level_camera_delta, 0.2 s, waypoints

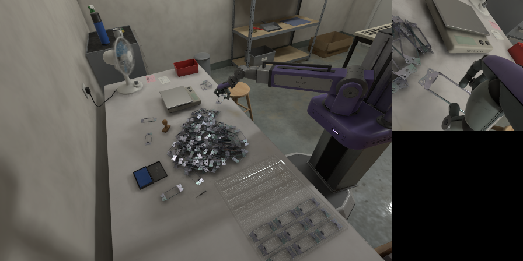R 109 762 1124, -2 100 -3, -87 0 49, 11, tips 17 25 105, 17 70 105, 7 32 72, -8 29 66, -17 31 57. Base. Camera 819, -6 68 73, 100 9 0

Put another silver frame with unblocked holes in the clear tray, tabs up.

R500442500500500500489t501508497i501491497m500500499r500500498l501500501 B501500500
